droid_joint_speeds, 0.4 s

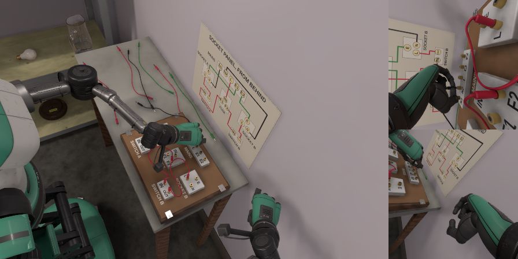R joints 114 63 -100 69 136 -51 -54, 671 -342 115, 22 22 -95, 68 67 31, 5, tips 18 32 106, 18 61 107, 7 43 75, -10 40 66, -21 39 60. L joints 94 15 -83 90 23 -80 31, 651 -19 67, 46 45 -76, -81 57 -15, 0, tips 17 -37 106, 20 -55 108, 7 -45 63, -10 -43 56, -22 -42 51. Torso joints 153. Base. Camera 313 -462 900, 35 46 -82, 87 -48 10

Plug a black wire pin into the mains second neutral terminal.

[0.00, 0.01, 0.00, 0.01, 0.00, 0.00, 0.00, 0.95, 0.000, 0.000, 0.000, 0.000, 0.000, 0.000, 0.000, 0.000, 0.000, 0.000, 0.000, 0.000, 0.000, 0.000, 0.000, 0.01, 0.00, 0.01, 0.01, 0.01, -0.02, -0.01, 1.00, -0.001, 0.023, 0.010, -0.003, -0.019, 0.010, 0.000, 0.003, 0.015, 0.001, 0.004, 0.007, -0.001, 0.000, 0.007, 0.000, 0.000, 0.000, 0.000]
